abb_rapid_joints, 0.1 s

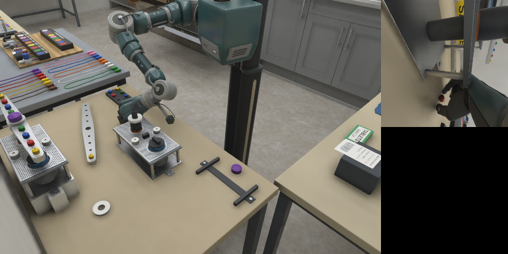R joints 88 2 -118 103 44 -106 80, 477 15 813, 13 -70 -70, 98 20 -1, 15, tips 15 26 125, 15 67 126, 6 44 74, -10 40 66, -22 39 60. Torso joints 633. Base. Camera 666 937 1458, -36 -71 -60, -89 46 -1
MoveAbsJ [87.5,2.0,-118.0,103.2,44.2,-106.5,80.2], vmax, fine, tool0;
g_MoveTo 14.7;
Set_thumb [15.2,25.7,124.8];
Set_index [15.1,67.3,125.7];
Set_middle [6.2,43.5,74.2];
Set_ring [-10.1,40.0,65.9];
Set_little [-21.6,38.9,59.5];
Set_torso [632.7];
Set_base [0.0,0.0,0.0];

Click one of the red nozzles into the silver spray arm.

MoveAbsJ [87.5,1.9,-118.0,103.1,44.1,-106.3,80.2], vmax, fine, tool0;
g_MoveTo 13.4;
Set_thumb [15.1,28.7,124.8];
Set_index [15.1,64.2,125.7];
Set_middle [6.0,43.8,73.8];
Set_ring [-10.1,40.0,65.3];
Set_little [-20.7,39.1,59.1];
Set_base [0.0,-0.1,0.0];
